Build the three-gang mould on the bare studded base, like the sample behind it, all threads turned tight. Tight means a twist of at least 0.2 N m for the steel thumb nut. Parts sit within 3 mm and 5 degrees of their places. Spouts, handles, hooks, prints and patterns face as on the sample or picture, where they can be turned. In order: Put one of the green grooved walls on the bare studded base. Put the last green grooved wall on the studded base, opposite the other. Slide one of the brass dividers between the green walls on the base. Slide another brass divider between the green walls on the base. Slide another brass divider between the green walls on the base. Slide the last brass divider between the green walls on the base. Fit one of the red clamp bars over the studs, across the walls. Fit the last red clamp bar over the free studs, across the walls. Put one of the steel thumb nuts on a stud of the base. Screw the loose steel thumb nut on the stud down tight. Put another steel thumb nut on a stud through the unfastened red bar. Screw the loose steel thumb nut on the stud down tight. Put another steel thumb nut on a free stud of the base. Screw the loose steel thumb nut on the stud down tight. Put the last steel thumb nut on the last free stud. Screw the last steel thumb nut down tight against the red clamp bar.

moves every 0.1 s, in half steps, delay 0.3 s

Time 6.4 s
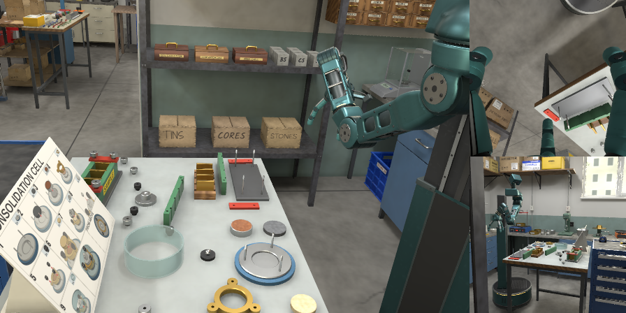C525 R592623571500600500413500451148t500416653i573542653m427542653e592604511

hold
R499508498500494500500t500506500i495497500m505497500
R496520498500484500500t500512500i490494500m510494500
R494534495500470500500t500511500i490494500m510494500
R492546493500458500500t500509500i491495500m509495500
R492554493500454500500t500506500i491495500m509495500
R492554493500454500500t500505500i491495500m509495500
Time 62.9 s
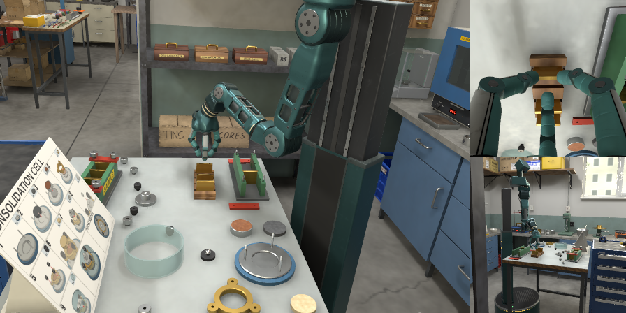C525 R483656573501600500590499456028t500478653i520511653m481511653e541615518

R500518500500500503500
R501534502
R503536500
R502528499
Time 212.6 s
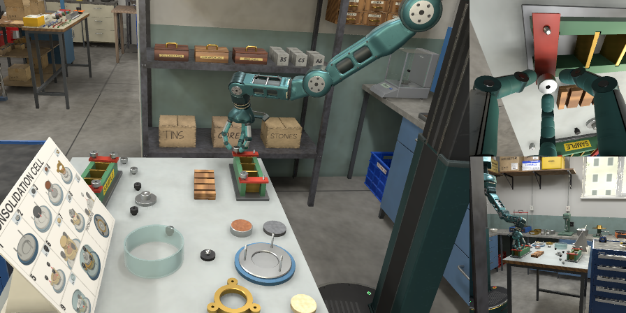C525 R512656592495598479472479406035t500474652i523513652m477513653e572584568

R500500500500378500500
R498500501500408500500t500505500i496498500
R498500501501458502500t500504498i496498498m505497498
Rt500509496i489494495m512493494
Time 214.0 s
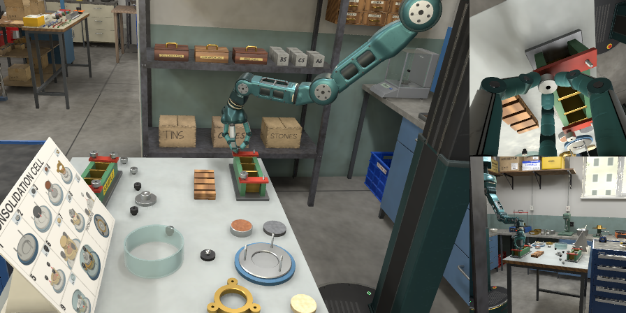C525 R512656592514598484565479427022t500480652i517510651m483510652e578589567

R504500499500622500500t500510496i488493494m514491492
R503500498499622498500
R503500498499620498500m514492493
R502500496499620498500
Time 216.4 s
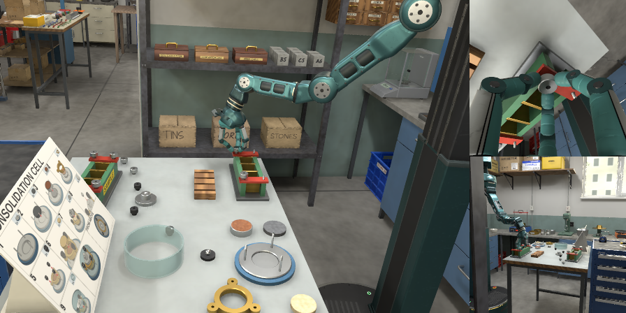C525 R512656592521598503596479516021t500481651i516509651m484509652e578589570

R502500496500412500500t500498500i502501500m499501500
R500500497500420500500t500498500i502501500m498501500
R500500497500444500500t500497500i503502500m497502500
R500500497498458501500i502501500
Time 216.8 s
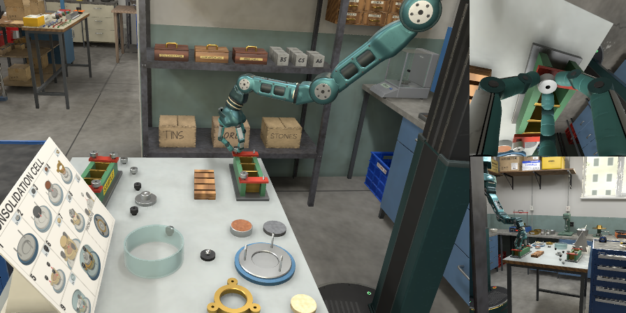C525 R512656592521598500598479500025t500479652i518510652m482510652e578589569

R502500499498460501500i502501500m497502500
R500500500500462500500t500499500i502501501
R500500500500454500500
R502500499499426498500t500499501i502501501
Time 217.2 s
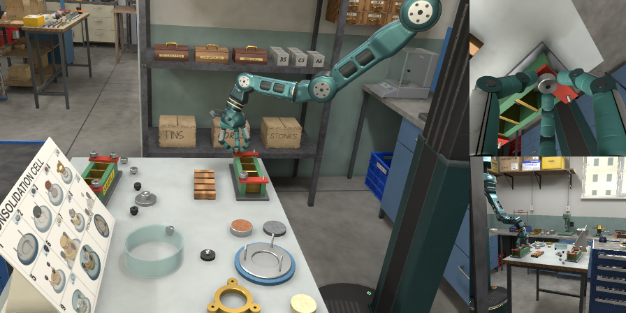C525 R512656592519598510587479545031t500475652i520512652m480512652e577588570

R504500499499398498500
R503498498500382500500
R502498499500380500500
R503500500500380500500
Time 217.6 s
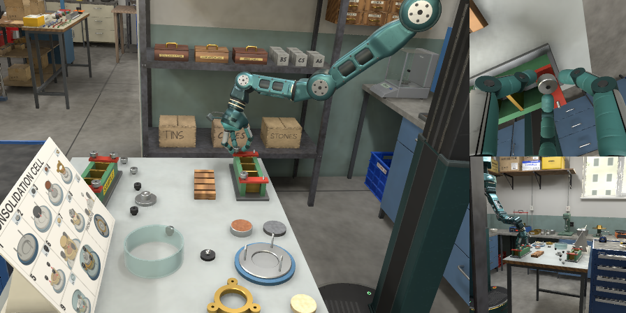C525 R512656592514598516563479575035t500474652i522513652m478513652e576587571

R503500500498380501500
R503500500499380498500
R501498502499382498500
R501498502500382500500
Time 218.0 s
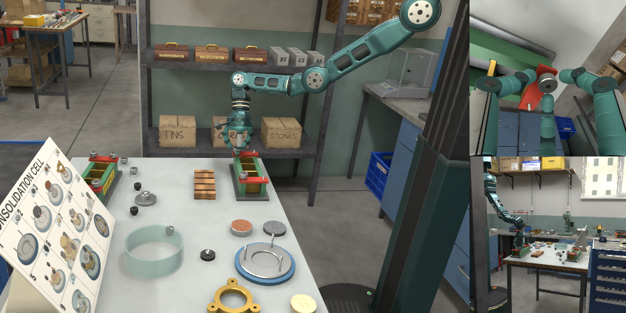C525 R512656592497598521484479596035t500474653i523513653m478513652e571582573

R500500500500382500500
R500500500500380500500
R500498503500380500500
R501500502500380500500
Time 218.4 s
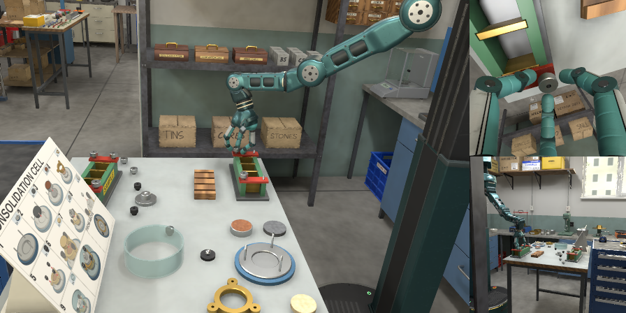C525 R512656592482598511416479550035t500474653i523513653m478513652e567577573

R498500501500380500500
R498502501500380500500
R498500501500380500500
R498500501500382500500
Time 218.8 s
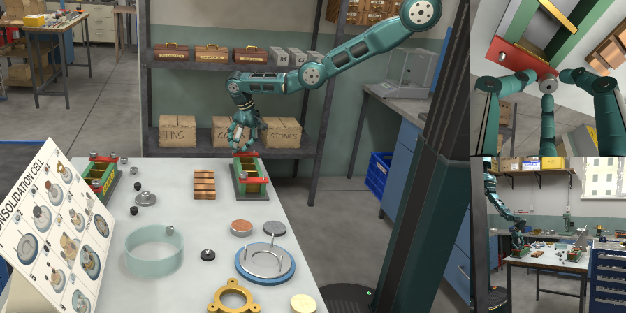C525 R512656592480598493408479468035t500474653i523513653m478513652e568579570

R497500500501380502500
R499500498501380502500
R499500498500380500500t500504500i497498500m503498500
R497500500500382500500t500506500i495497500m504498500
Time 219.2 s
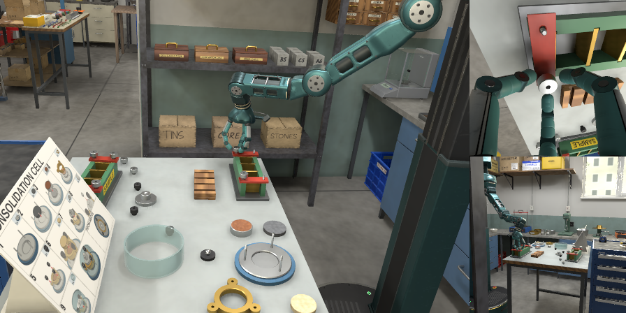C525 R512656592493598480465478409035t500474653i523513653m478513652e572584568

R498500501501394502500t500506500m504498500
R498500501501434502500t500505500i495497500m504498500
R500500500500474500500t500504498i496498498m504498498
R502500499t500509495i490494494m511494494
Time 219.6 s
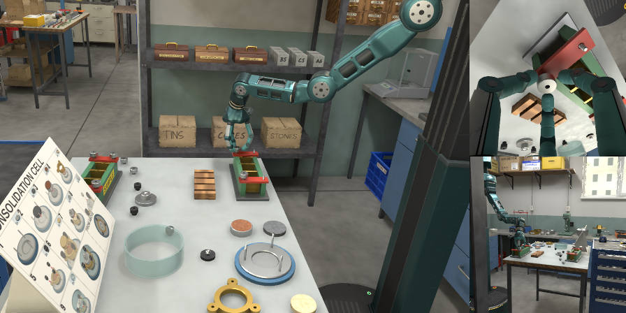C525 R512656592511598481548478415030t500477653i521512653m480512652e576588567

Rt500513493i485491491m515491491
hold
R502498499500502500500t500518491i480488487m521488487
R502498499500532500500t500519490i477487485m524486485
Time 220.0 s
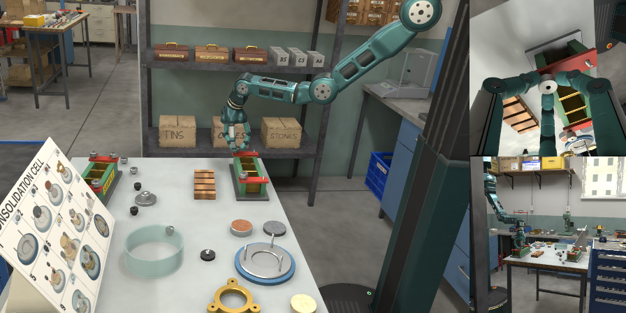C525 R512656592516598486571479433023t500480652i517510652m482510652e577589567

R504498499500578500500t500520489m524486484
R504498499500608500500i477487485
R504498499500618500500m525485484
R504498499499622498500t500520489i476486484
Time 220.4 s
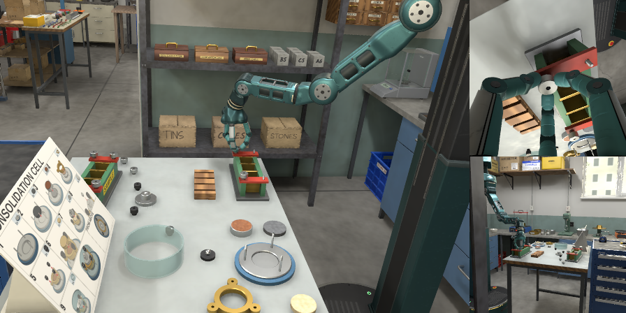C525 R512656592514598484565479427021t500481652i516509651m483510651e577589567

R503498498499622498500t500521489m526485483
R503498498500620497500
R502498496500618497500
R502498496500620500500
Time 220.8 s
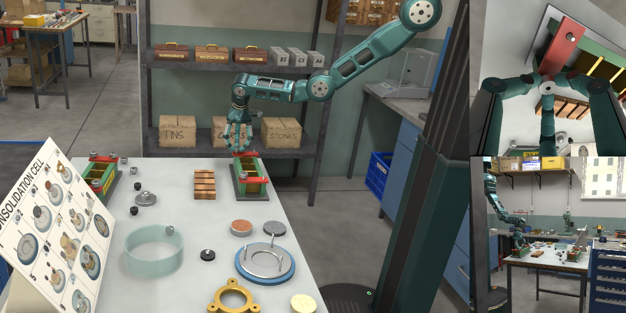C525 R512656592498598479491478403021t500481651i516509651m483510651e574586567

R500498497500620500500
R500498497499618498500
R500498497499618498500
R498498497500620500500
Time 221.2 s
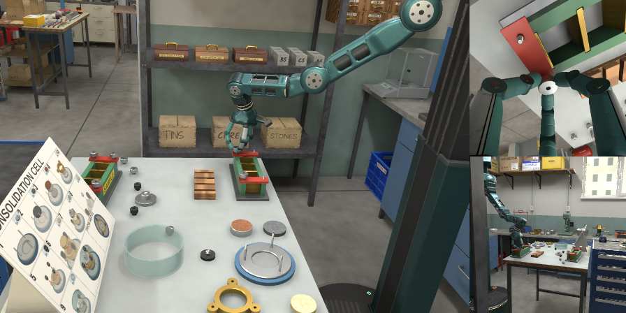C525 R512656592483598488419479445021t500482651i516509651m483510651e569581569

R499498498500620500500t500519490
R497498500498620501500
R497498500498620501500t500518491i477487485m525485483
R497498500500620500500
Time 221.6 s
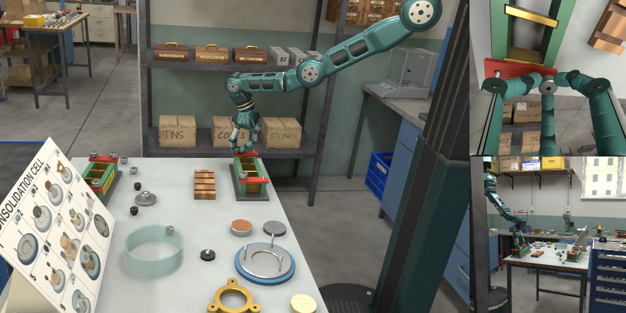C525 R512656592481598506405480525020t500482651i516509651m483510651e566577572

R498498501500620500500
R497498502501620502500
R497498502501620502500t500517491i477488486m524486484
R501500504500600500500
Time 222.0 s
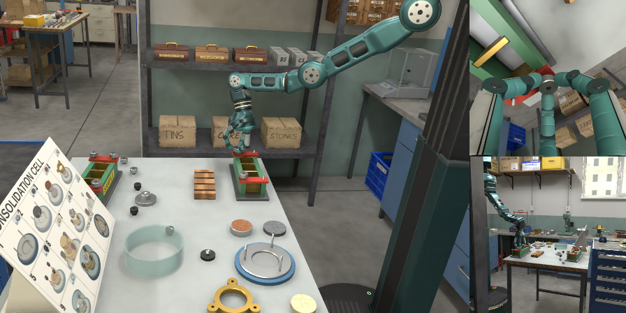C525 R512656592492598519458480589020t500482651i516509651m483510651e569579573

R501500504500570500500t500515492i477488486
R501500504503550500500i477488486m523486485
R502500503503542500500t500514493i477488486
R505500504502540499500i477488485
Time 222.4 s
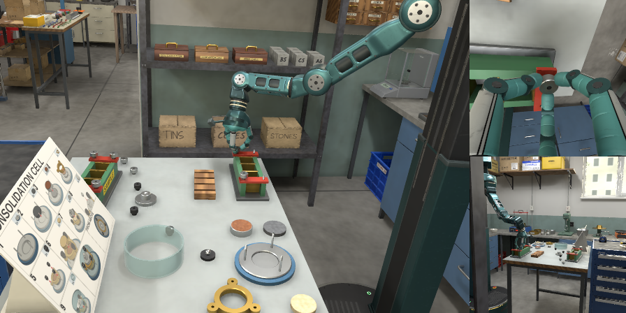C525 R512656591508598518536480591020t500483651i517510651m483510651e574584573

R505500504502540499500i476488485m525486484
R502500503502560499500i476488486m524487485
R501502504502592499500t500516492i476489486m523487485
R501502504503594500500i476489486m523487485
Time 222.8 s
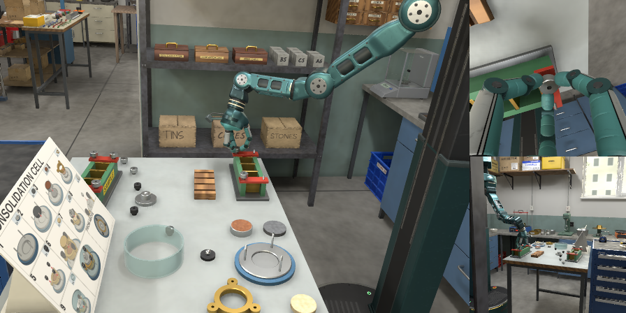C525 R512656592514598515563479575020t500483651i517510651m483510651e575586572

R504502502503568500500i476488485m524487484
R504502502502548499500i477489486m523487485
R502502503502542499500t500515492i477489486m523488485
R500500500500490500500i477489486m523488485
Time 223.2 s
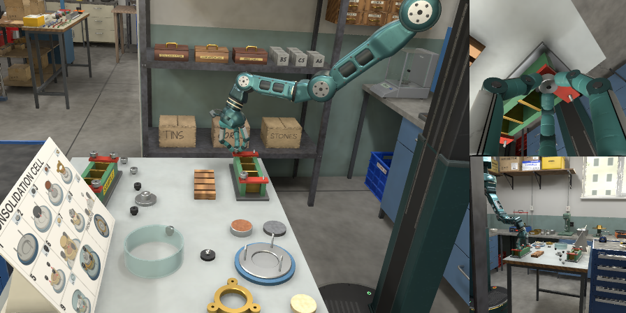C525 R511656592520598506593479531020t500483651i516509651m483510651e578589570

Rt500515493i477489486m524488485
Ri477489486m524487485
Ri476489486m524488485
Ri476489486m524488485
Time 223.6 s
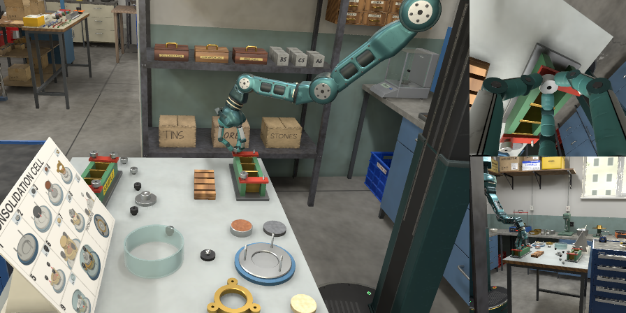C525 R511656592520598502597480513021t500483651i517510651m483510651e578589570

R503500500t500509495i484493491m516492491
R504500502502498499500t500502499i496498498m504498498
R506502501502496499500t500499500i501500500m499500500
R506502501502494499500t500499500i501501500
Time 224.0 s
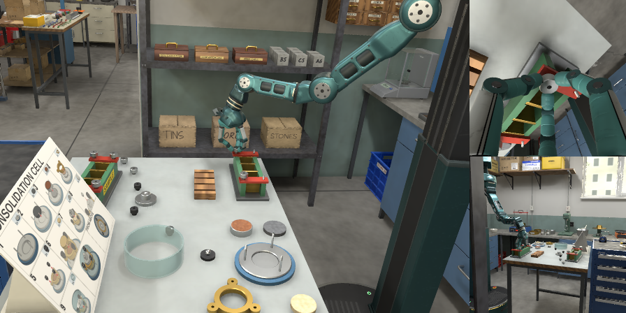C525 R511656592520598503596480519021t500483651i517510651m483510651e578589570

R503502500502494499500t500499500i502501500m499501500
R503502500499494498500t500499500i502501500m498501500
R502502499499482498500t500498500i503502500m497502500
R502500499500446500500t500498499i502501500m498501500
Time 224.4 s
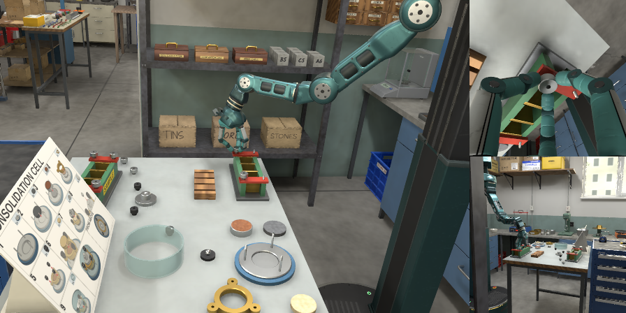C525 R512656592520598505595479521025t500480651i518511652m481511652e578589569

R502500499500414500500t500498499
R502500499500398500500t500499499
R502500499500396500500t500501502i498499501m502499501
R502498499500398500500t500502502i497498501m503499501
